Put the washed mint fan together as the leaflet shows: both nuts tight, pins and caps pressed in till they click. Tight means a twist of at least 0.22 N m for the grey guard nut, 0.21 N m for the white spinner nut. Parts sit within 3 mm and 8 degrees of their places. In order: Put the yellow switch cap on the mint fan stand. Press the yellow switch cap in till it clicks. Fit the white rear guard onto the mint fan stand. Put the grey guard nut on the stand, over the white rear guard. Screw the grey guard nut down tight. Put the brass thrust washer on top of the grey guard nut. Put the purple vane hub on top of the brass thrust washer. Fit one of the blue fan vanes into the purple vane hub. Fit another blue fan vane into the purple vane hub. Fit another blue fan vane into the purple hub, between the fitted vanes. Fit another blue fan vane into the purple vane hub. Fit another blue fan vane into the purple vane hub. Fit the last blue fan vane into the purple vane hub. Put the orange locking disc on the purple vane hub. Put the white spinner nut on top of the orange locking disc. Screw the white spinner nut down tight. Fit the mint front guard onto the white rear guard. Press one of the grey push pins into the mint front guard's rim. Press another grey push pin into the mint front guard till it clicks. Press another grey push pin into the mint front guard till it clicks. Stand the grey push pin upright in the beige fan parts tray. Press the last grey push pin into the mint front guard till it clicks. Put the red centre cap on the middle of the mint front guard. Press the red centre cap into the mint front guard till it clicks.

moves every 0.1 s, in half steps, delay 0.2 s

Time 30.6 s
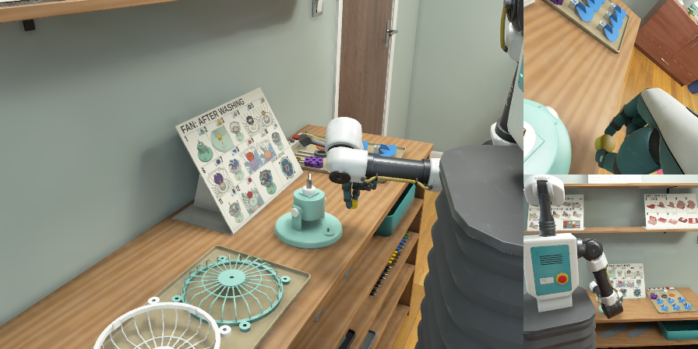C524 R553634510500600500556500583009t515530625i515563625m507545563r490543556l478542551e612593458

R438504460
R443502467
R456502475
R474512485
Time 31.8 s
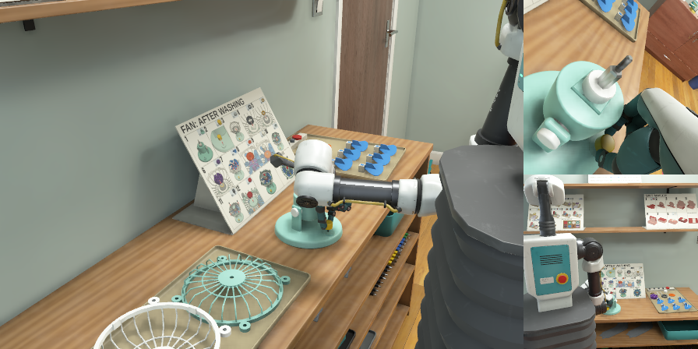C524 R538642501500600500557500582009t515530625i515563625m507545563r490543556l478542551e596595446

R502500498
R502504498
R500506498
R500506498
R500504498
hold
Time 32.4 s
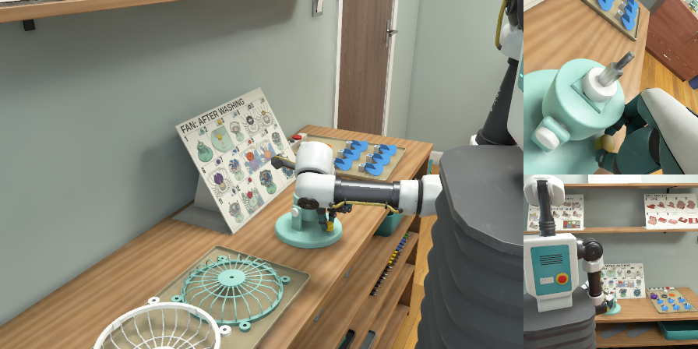C524 R538644501500600500557500582009t515530625i515563625m507545563r490543556l478542551e597595446

hold
hold
Rt500508498i501492498
Rt499500500i500499500
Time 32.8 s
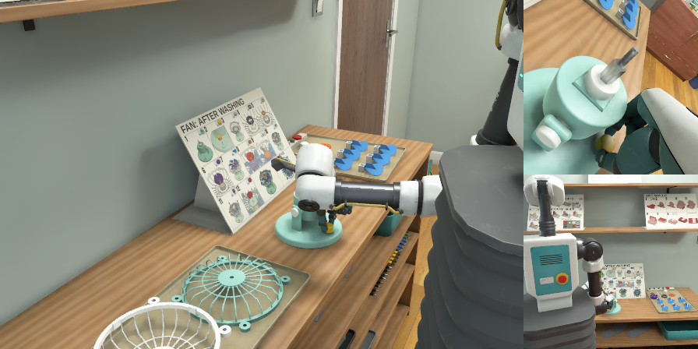C524 R538644501500600500557500582009t515530625i515563626m507545563r490543556l478542551e597595446

Rt500498500i500502500
Rt500496500i500504500
Rt501494500i500507500m500500502r500499502l500499501
Rt500495500m500500504r501496504l501497503
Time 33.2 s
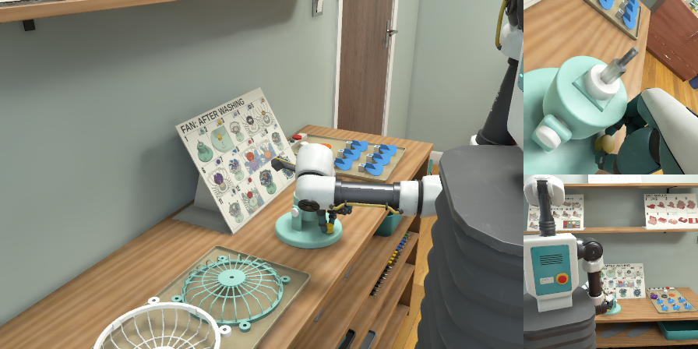C524 R538644501500600500557500582015t515526625i515567626m507545563r490543556l478542551e597595446

Rt500498500i500503500m500500506r500499505l501498505
Rm500500506r500499503
Rm499500505r500501504l500500502
Rm500499504l500500502
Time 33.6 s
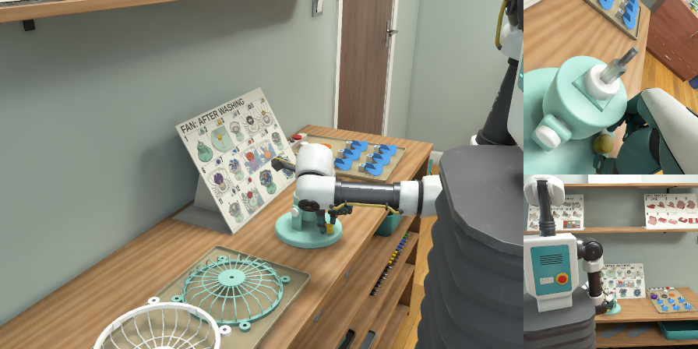C524 R538644501500600500557500582020t515523625i515571626m507545569r490541561l479539556e597595446

R498492498m500499503r500501503
R498486498r500500502l500500502
R498480498
R500478498r500499501l501500502
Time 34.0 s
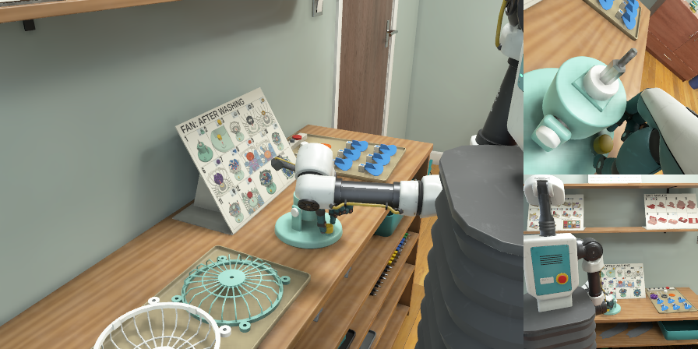C524 R538643501500600500557500582019t515523625i515571626m507543573r490542564l478539558e597595446

R500480498r500499501
Rr500499501
hold
R500498500
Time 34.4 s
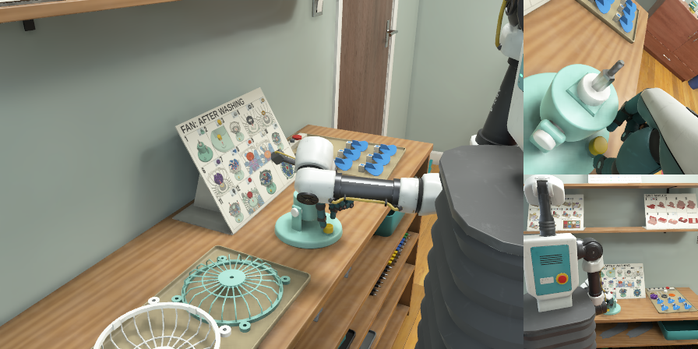C524 R538640501500600500557500582019t515523625i515571626m507543574r490540566l479539560e597595446

hold
Rt500506500i500493500
hold
Rt500506500i500493500
Rt500505500i501493500
Rt500505500i501493500
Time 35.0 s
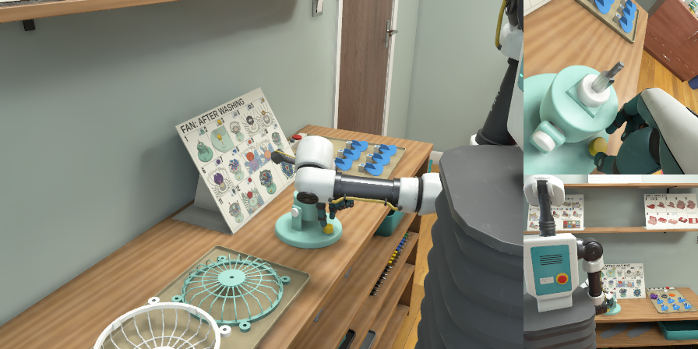C524 R538640501500600500557500582010t515529625i515564626m507543574r490540566l479539560e597595446

Rt500505500i501493500
Rt500506500i501493500
Rt500506499i501493499
Rt500506500
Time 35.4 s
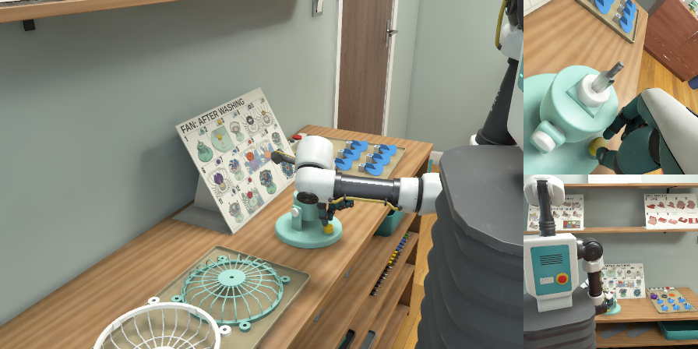C524 R538640501500600500557500582001t515534625i516557626m506543574r490540566l479539560e597595446

Rt500505500i500497499
R500500498t500505500
R501502496t500505498i500495498
R501506496t501509496i502489496m500500498r500500498l500500498
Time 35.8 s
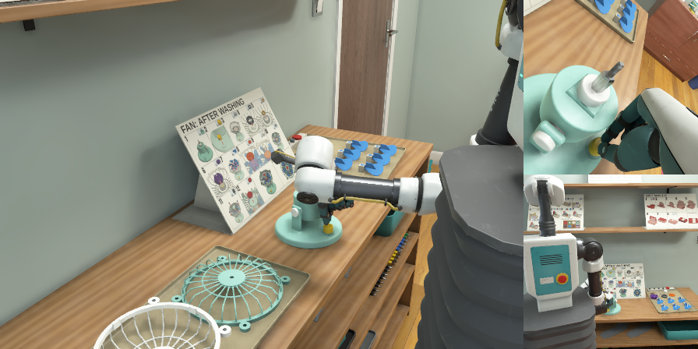C524 R538640501500600500557500582000t515540625i517552626m506543574r490540566l479539560e597595446

R501510496t502514494i503484494m500500497r500500497l500500497
R500512498m500500497r500500497l501500497
R500512498t501514495m500500497r500500497l501500497
R500516498m500500497r500500497
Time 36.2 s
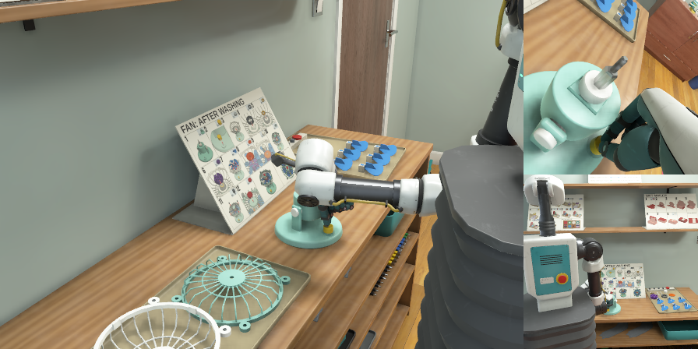C524 R538642501500600500557500582000t515541624i519550625m506544571r490540563l479539557e597595446

R500520498i500486494m500500497r500500497l500500498
R500524498m500500497r500500497l500500498
Rm500500497l500501498
Rm500500497r500501498l500501498
